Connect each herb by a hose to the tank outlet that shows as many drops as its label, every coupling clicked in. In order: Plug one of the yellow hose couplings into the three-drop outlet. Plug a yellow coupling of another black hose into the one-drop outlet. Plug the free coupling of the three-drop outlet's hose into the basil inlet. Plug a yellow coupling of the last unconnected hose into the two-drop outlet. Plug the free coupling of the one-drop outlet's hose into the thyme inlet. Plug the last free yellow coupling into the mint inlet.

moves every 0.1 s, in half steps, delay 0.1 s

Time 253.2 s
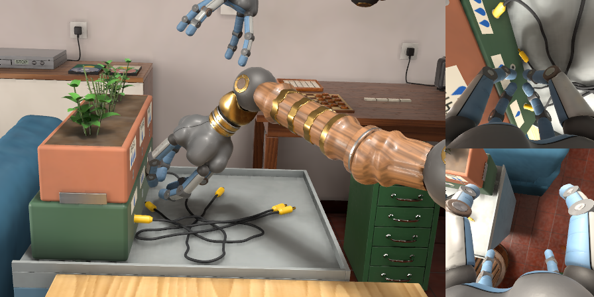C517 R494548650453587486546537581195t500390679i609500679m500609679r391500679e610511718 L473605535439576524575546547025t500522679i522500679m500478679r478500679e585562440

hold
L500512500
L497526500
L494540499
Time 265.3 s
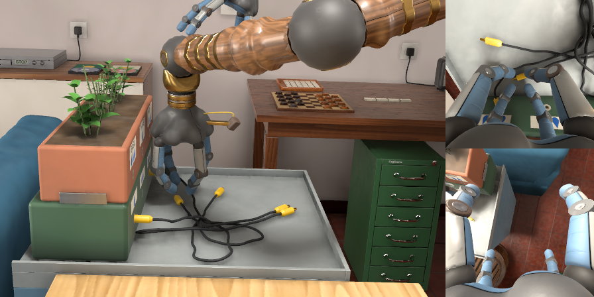C517 R494548650453587486546537581195t500390679i609500679m500609679r391500679e610511718 L481615557502599510563507422034t500527679i527500679m500473679r473500679e539521467

L501524502e499508513
L500516503
L500508500500502500500
L502504499500506500500
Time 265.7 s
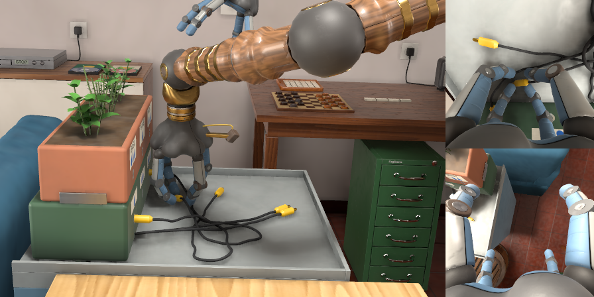C517 R494548650453587486546537581195t500390679i609500679m500609679r391500679e610511718 L481619558502599510563507422034t500527679i526500679m501473678r473500679e539522469

L502504499500508500500
L500506497501510502500t500497500i498500500m500502501r503500500
L499506498507506500500t500495500i495500500m500504500r505500500
L496504501510506497500t500498500
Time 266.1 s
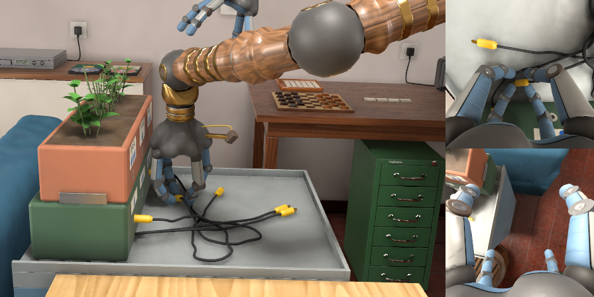C517 R494548650453587486545537581195t500390679i609500679m500609679r391500679e610511718 L481619558502599511558508419033t500526679i526500679m500474679r474500679e539522468

L493498498504524499500t500501500i495500500m500505500r504500500
L491492494497538502500t500496498i496500498m500505498r505500498
L494492495495528504500t500493497i492500496m500509496r509500495
Lt500489496i490500494m500511494r512500494
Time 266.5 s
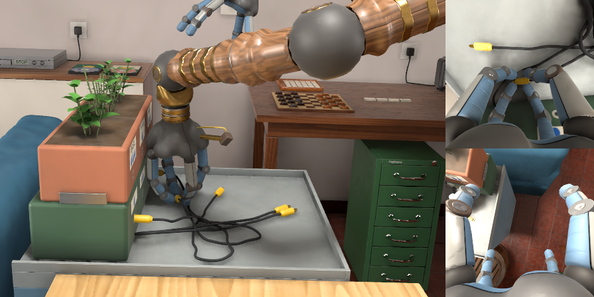C517 R493548650454587486546537581195t500390679i609500679m500609679r391500679e610511718 L479619558505599512543509410027t500525679i520500678m500478679r479500679e538522469

Lt500491496
L500496500500502500500
hold
hold
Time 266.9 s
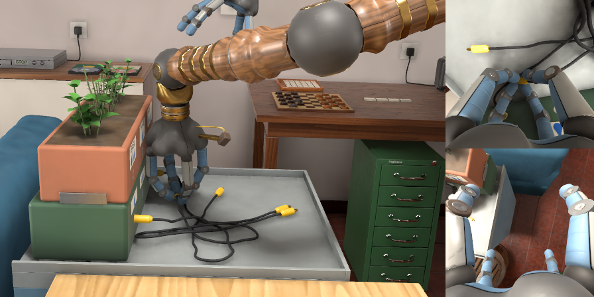C517 R494548650453587486546537581195t500390679i609500679m500609679r391500679e610511718 L479619558504599512540509409021t500522678i514501674m501482677r482498677e538522469

L503494500499496498500t500492496i496499498m499508496r508502495e495494511
L501492502499490498500r509502495e496490508
L502488503500486500500m499509495
L504484502502484499500
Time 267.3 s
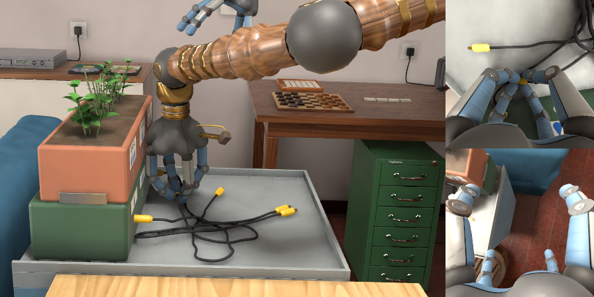C517 R494548650453587486546537581195t500390679i609500679m500609679r391500679e610511718 L479618558504599511545509411021t500522678i514501675m502482677r483497677e538520469

L504478499502480499500
L507474500503478498500
L510470497506476498500
L511470495509476498500
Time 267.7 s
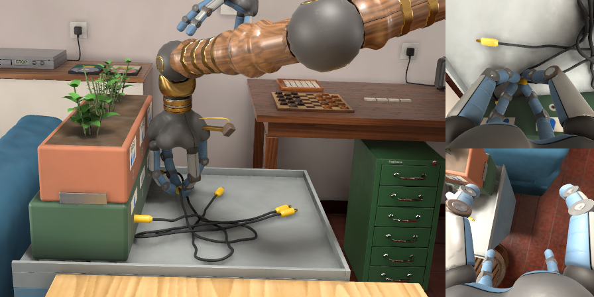C517 R494548650453587486546537581195t500390679i609500679m500609679r391500679e610511718 L480613559503599514558510419021t500522678i514501675m502482677r483497677e539520465

L508480494507484500500
L503492498
hold
hold
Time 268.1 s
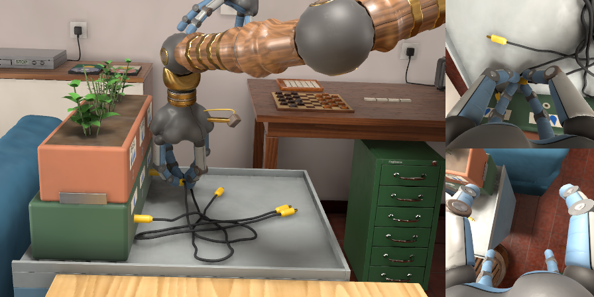C517 R494548650453587486546537581195t500390679i609500679m500609679r391500679e610511718 L481610558501598518565512425021t500522678i514501675m502482677r483497677e540520462

L502492493501494502500
L503486483501488504500
L504476468502476509500e512488462
L505466456504466512500
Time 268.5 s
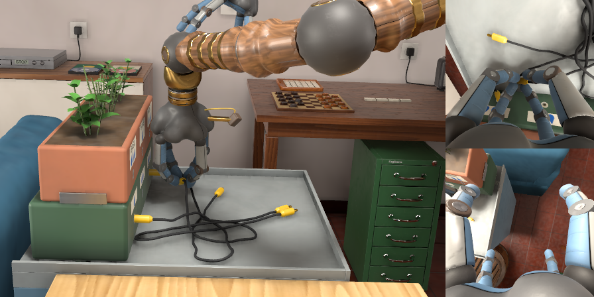C517 R494548650453587486546537581195t500390679i609500679m500609679r391500679e610511718 L481608556498598518570514430020t500522678i514501675m502482677r483497677e542519457

L505458446505456514500
L505460439506452515500
L505466436509450516500m499503499e544504431
L507474438512450516500i498499499
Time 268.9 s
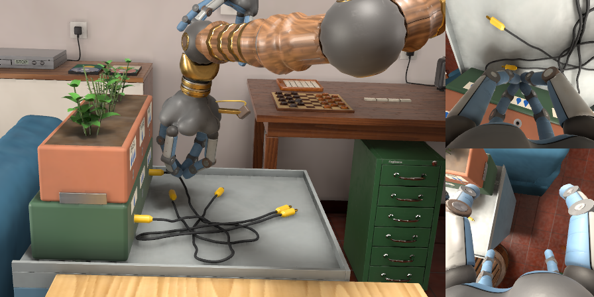C517 R494548650453587486545537581195t500390679i609500679m500609679r391500679e610511718 L481600544481596518587526457008t500515675i511501673m501488673r489500673e551518441

L505484449511460515500t500503504i505499505m499495505r495500505
Li505499506m500496505
L501500494501496502500t500502504m500497504r497500505
Lt500497502i498500502m500502502r502500502
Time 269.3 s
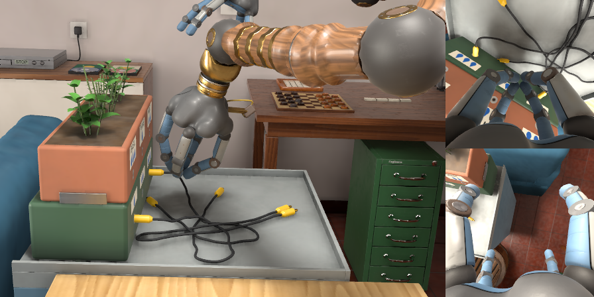C517 R494547650453587486545537581195t500390679i609500679m500609679r391500679e610511718 L481597536469593519592535480015t500518678i516500678m500483678r484500678e557521434

Lt500495500i495500500m500504500r504500500
Lt500494500i494500500m500505500r506500500
Lt500494500i494500500m500506500r506500500
Lt500495500i494500500m500506500r506500500
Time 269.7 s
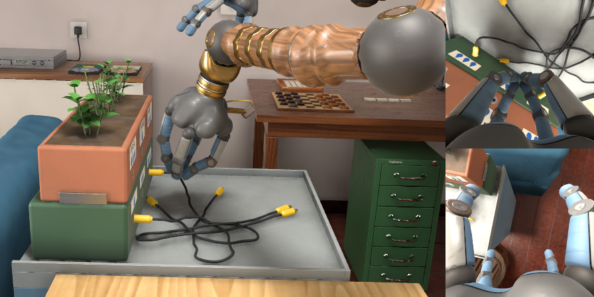C517 R494548650453587486546537581195t500390679i609500679m500609679r391500679e610511718 L481597536469593518592535480007t500513679i513500680m500486679r488500680e557521434

Rt500503501i499500501m500499501r501500501 Lt500493499i493500499m500507499r506500499
Rt500529510i486501506m500486506r514501506 Lt500494497i492500496m500507496r508500496
Rt500568512i459503512m500459512r541502512 Lt500490495i486500493m500513493r514500493
Rt500601498i436504511m499436511r564503511 Lt500487492i482500489m500518489r519500489
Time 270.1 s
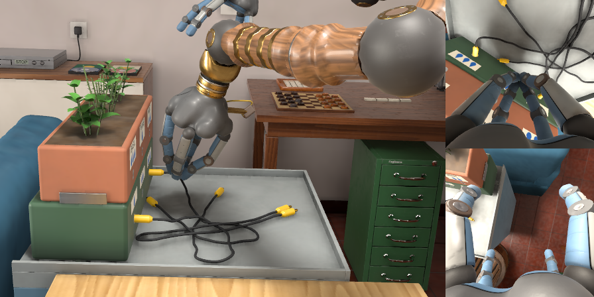C517 R494548650453587486546537581178t500406685i603500682m500603682r397500682e610511718 L481597536469593518592535480004t500511681i511500681m500488681r489500681e557521434

Rt500606474i437504505m499437505r563503505 Lt500486492i481501489m500519489r519501489
Ri458503500m499458500r542502500 Li482500489r518500489
Rt500533481 Lt500488493m500518490
Ri497500499m500497500r503500500 Lm501518490
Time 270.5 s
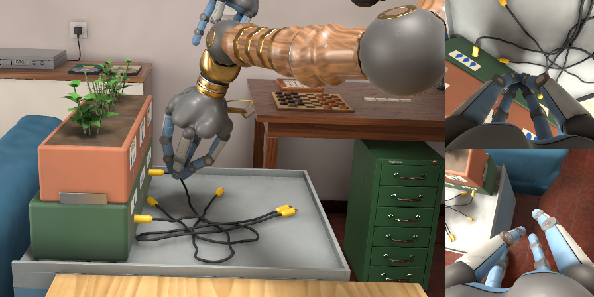C517 R494548650453587486546537581000t500520666i538505691m499538691r462504691e610511718 L481597536469593518592535480002t500510680i510499681m500489680r490499680e557521434

Rt500499500i496499495m500497495r503499495 Li483499490m501517490r517499490
Rt500491506i493497479m501493479r508498479
Rt500486510i495496456m501494455r506497455 Lt500489493i484499490m500517490r516499490
Rt500481512i503496452m501503452r497497452 Li484500490
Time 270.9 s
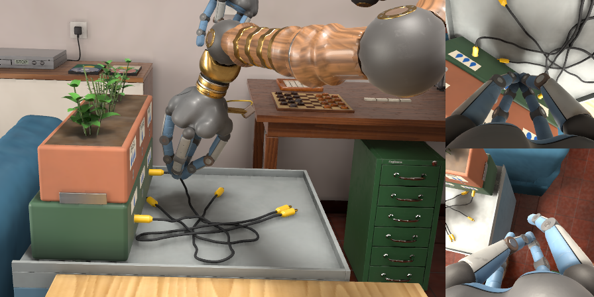C517 R494548650453587486546537581000t500519667i527503678m499529679r473502678e610511718 L481597536469593518592535480002t500510680i510499681m500488681r490499680e557521434

Ri509497464m501502462r490498464 Lm500516490
Ri504499482m500504483 Lt500490493r515499490
Rt500495503i505500496m500505496r495500494 Li485500490
Ri503500498m500502495r498500497 Li485501490m501515490r515500490
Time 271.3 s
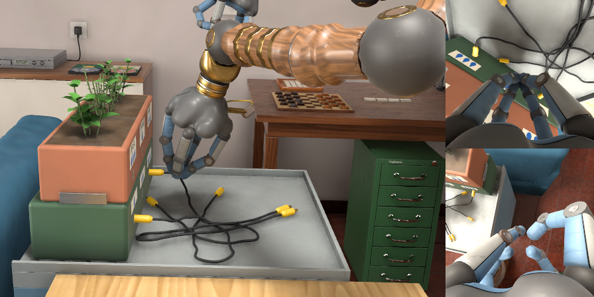C517 R494548650453587486546537581010t500503677i531500633m500533636r467500634e610511718 L481597536469593518592535480002t500510679i510499680m500489680r490499680e557521434

Rt500495502i504500501m500502498r499500500
Rt500471510i512500517m500511516r489500518 Lt500490494i486501491r514500491
Rt500429511i546500538m500546538r454500539 Lt500491494m501514491
Rt500396496i585500533m500585533r415500533 Li486500491
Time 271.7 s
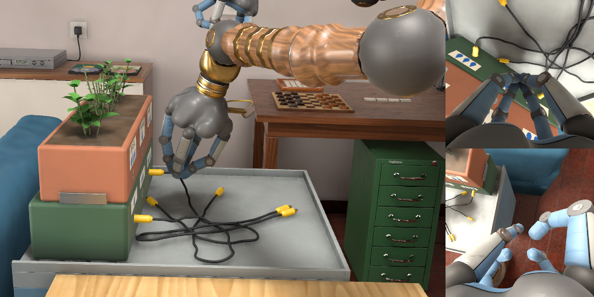C517 R494548650453587486546537581035t500484685i539500643m500539643r461500643e610511718 L481597536469593518592535480002t500510679i510500679m500489679r490500679e557521434

Rt500395474i588500512m500588512r412500512 Lm500513491r513499491
Rt500433472m500559493 Lt500491494i487500491
Rt500464477i529500488m500529488r470500488
Rt500489490 Lt500492494m500513492
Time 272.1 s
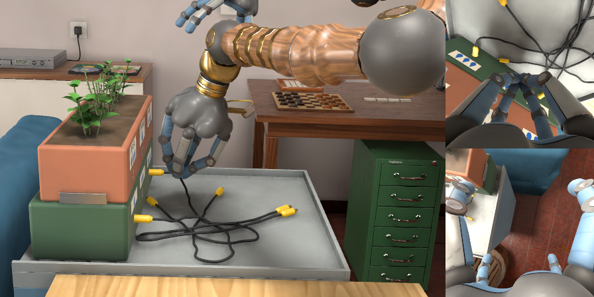C517 R494548650453587486546537581195t500371666i630500666m500630666r370500666e610511718 L481597536469593518592535480002t500510678i510500679m500488678r490499678e557521434

Li488500492r512499492
Rr498500499 Lt500494496i490500494m501510494r510500494
R503500498500498500500 L502500499501496502500t500496497i494500496m501507496r506500496
R504504495504492499500 L498504501504490502500t500503499i502500499m501499498r498500499
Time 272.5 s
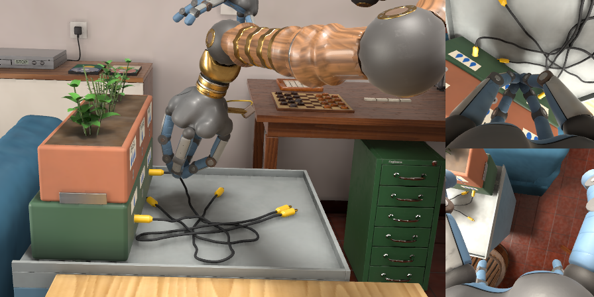C517 R494548650453587486545537581195t500364659i637500662m500637662r362500661e610511718 L481597536469593518592535480003t500511677i510500678m500489678r490500678e557521434

R504508492512482499500 L494508502505480504500t500514500i513501500m501487500r486500500
R505518484520468500500 L491514504509468506500t500518501i519500501m501481501r480500501
R508526477527456500500e479478495 L489518505512462506500m500484502r483500502
R510532473532446499500e472470493 L488520507513460508500t500506501i509500502m500492502r491500502
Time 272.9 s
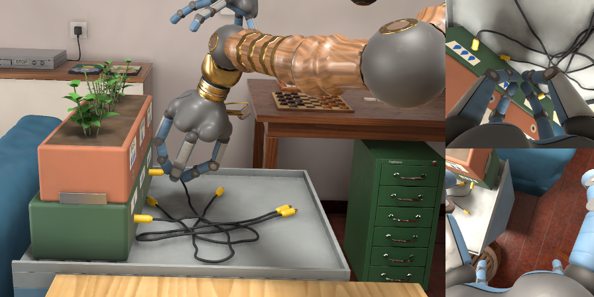C517 R494551648456589487529528592195t500364659i637500662m500637662r361500662e607508718 L479600537463591517593538499030t500526678i523500678m501476678r476500678e559529436

R511534472533438498500e466468488 L488520507512460509500t500500501i502500501r498500501
R512536469534436495500e465472486 L489520508514460509500t500498500i499500500m499501500r501500500
R510536470534436495500e464474484 L488518507515460511500t500498500i498500500m499502500r502500500
R512538469531436495500e461474481 L488520507517460510500t500498500r502500500
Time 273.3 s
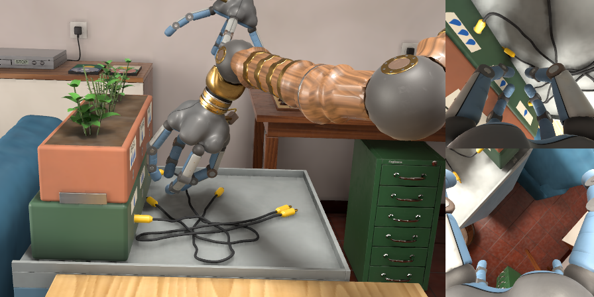C517 R497559642463593492484502599195t500364659i637500662m500637662r361500662e601501715 L475604538453587514586541531037t500528679i528500679m501471679r472500679e563541440

R512538469530436493500e459476478 L489520508517464510500i498500500m500502500r502500500
R510536470530434493500e462480478 L490522507514468509500
R510536470527434493500e458480474 L491528504510474507500t500499500m500502499
R511536472526434491500e457478472 L493534500506486505500i499500500r501500500
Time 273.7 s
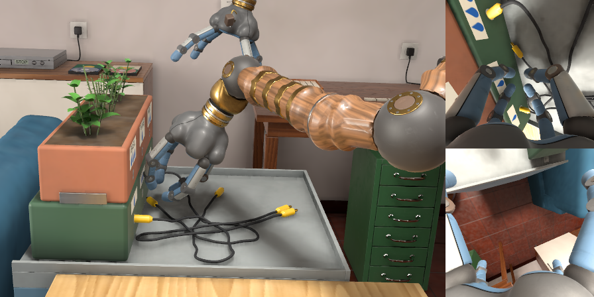C517 R499568636470595497438483576195t500364659i637500662m500637662r361500662e593496711 L472609540445583510572541557033t500526679i526500679m500473679r474500679e568552446

R512538469525432489500e459484471 L494536499
R509536468523432491500e455484466 L497532500t500499500i499500500m500501500r501500500
R508536470522432489500 L500526500e500506507
R506536471521432487500 L506518501500504500500
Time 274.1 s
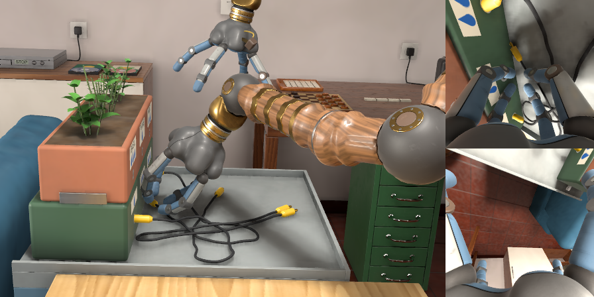C517 R501577629478598501407479531195t500364659i637500662m500637662r361500662e584492705 L471617540443582509569541560031t500525679i526500679m500475679r474500679e570556447

R499532471521432487500 L507506502500512500500
R495534469518432487500 L512504506499524498500
R488532469517432485500e449498448 L516502508499534496500r500501500
R483532470515432484500e449498443 L517500510499538496500e487462472
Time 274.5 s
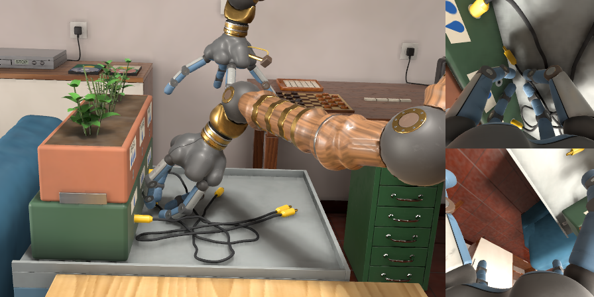C517 R500585623486599506404488477195t500364659i637500662m500637662r361500662e574490695 L472619541445582516576541551028t500522678i525500679m500475679r476499679e570553443

R478528469514432485500e452504441 L517500513499540496500t500504502e483454477
R476530471511432485500e453508440 L517500517499540496500e478452484
R477532472510430483500e455514436 L517500517498538494500t500505502e472454489
R475530473510430483500e457516435 L516500518495540494500t500505503
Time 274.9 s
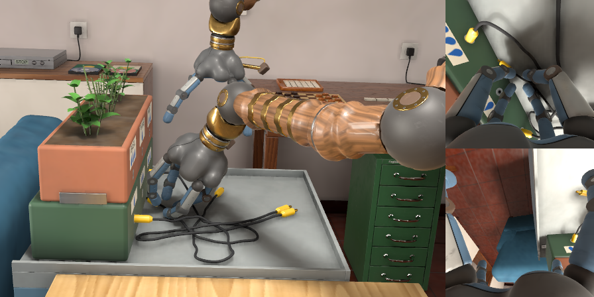C517 R495592617494599511428503430195t500364659i637500662m500637662r361500662e565491682 L476619544454584529588539526028t500522678i525500679m500475679r476499679e566543439

R477528472509434481500e463520436 L514500522495540494500t500506503r499502500
R479526475507440482500e468520439 L514500522495540494500
R483522480505450486500e474516447 L514500522495536494500t500507503
R488514487504466492500e480512460 L511500519496530495500
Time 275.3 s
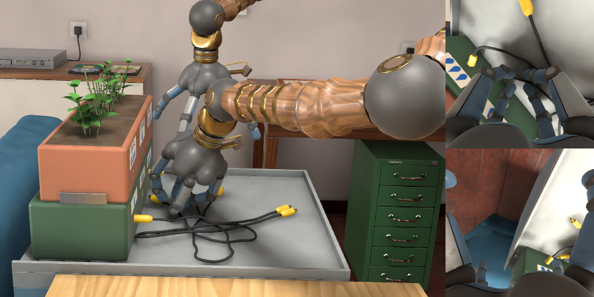C517 R490599611502599515471515406195t500364659i637500662m500637662r361500662e557495670 L479619549468587537593536498028t500522678i525500679m500475679r475500678e559532439

R494506492502480496500 L509500513498522497500t500508503
L509500508
Lt500508503
Lt500507503r500499500
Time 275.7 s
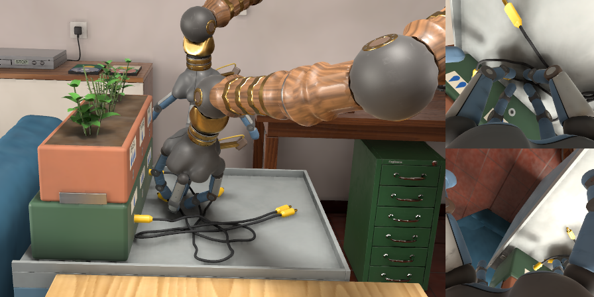C517 R489601609503598517484518403195t500364659i637500662m500637662r361500662e556495667 L480619551474588540593534486029t500524678i525500679m500475679r475501679e556530440

L504502502
Lt500507503
hold
R502500503
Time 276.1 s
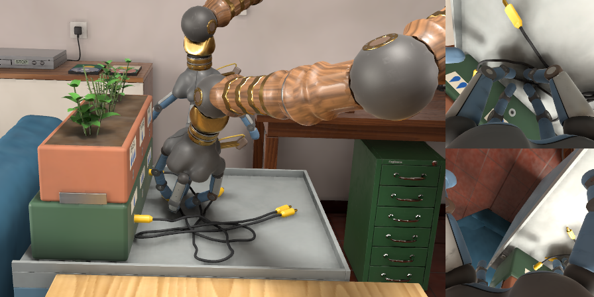C517 R489600609503598517484517403195t500364659i637500662m500637662r361500662e556495668 L480618551474588540593534486030t500524678i525500679m500475679r475500679e556530440

hold
hold
L506502508496502498500
L507502517492504496500
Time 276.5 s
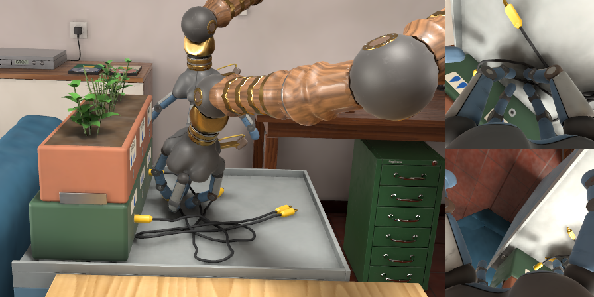C517 R489601610503598517484517403195t500364659i637500662m500637662r361500662e556495668 L480618551474588539593534485030t500524678i525500679m500475679r475500679e556529441

L508500524490504493500t500507504
L509500526490504493500
L506500528488504494500
L503502528488502494500
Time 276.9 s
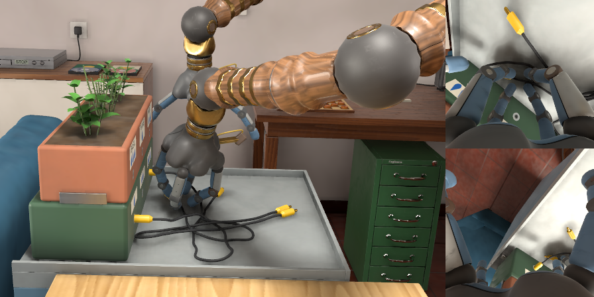C517 R489601610503598517484517403195t500364659i637500662m500637662r361500662e556495668 L481618555480592534594528480031t500525680i525500679m500475679r475500679e550526448

L505502526491500494500
L504502522492498496500
L503502515t500505501
L503502508497500500500t500504501
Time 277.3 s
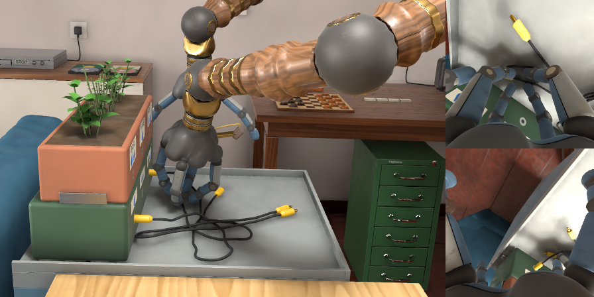C517 R489601610503598517484517403195t500364659i637500662m500637662r361500662e556495668 L481618559484595527595523478032t500527680i525500679m500475679r475500679e545524454

hold
Lt500503501
hold
R502498503 Lt500502501
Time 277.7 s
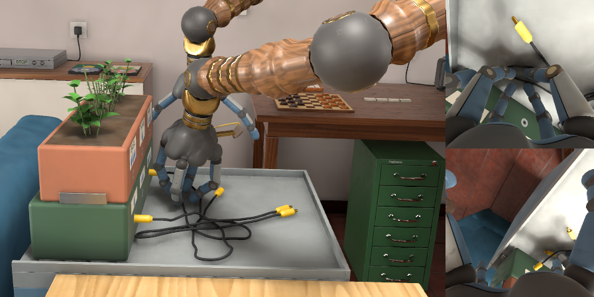C517 R489601610503598517484517403195t500364659i637500662m500637662r361500662e556495668 L481619559484595526595522478032t500527680i525500679m500475679r475500679e545524455

R502494513 L500500507496500498500t500502501
R505488524 L498500511491500494500r501500500e478488538
R505484534 L496500515488500494500t500501500e474484549
R504482536 L496500518487500492500e473486555
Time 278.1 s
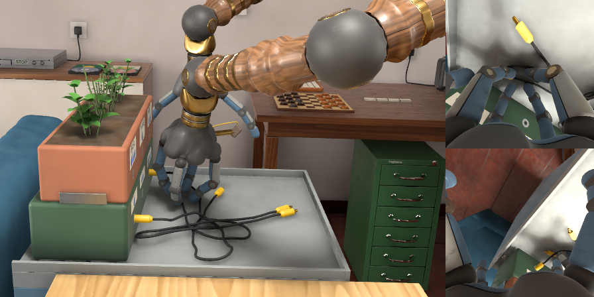C517 R489599613503598517484517403195t500364659i637500662m500637662r361500662e558494671 L481619560487597522595518477032t500527680i525500679m500475679r475500679e542522460

R506482535 L497500517484500492500t500499500
R506482532 L497500512483498490500
R504488522 L497502512482498489500
R503494510 L497502512483500490500t500496499i497499499m500503500r503500500
